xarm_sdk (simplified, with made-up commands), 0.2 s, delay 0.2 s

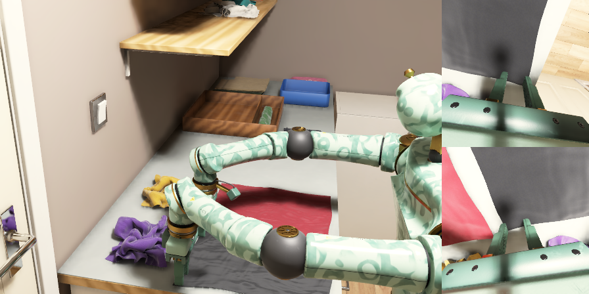R 659 -113 16, 2 0 -100, 3 100 0, 31. L 666 93 16, 2 1 -100, 2 100 1, 31. Base. Camera 427 983 740, 16 -91 -39, -98 -18 3
right.set_servo_cartesian([659.3, -113.2, 15.9, 179.9, 1.4, 178.3])
right.set_gripper_position(242)
left.set_servo_cartesian([666.3, 93.5, 16.1, 179.6, 1.4, 178.9])
left.set_gripper_position(240)
base.move(0.0, 0.0, 0.0)

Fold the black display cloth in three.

right.set_servo_cartesian([659.8, -113.1, 10.4, 179.9, 1.4, 178.3])
left.set_servo_cartesian([667.1, 93.4, 10.1, 179.6, 1.4, 178.9])
base.move(0.0, 0.2, 0.0)
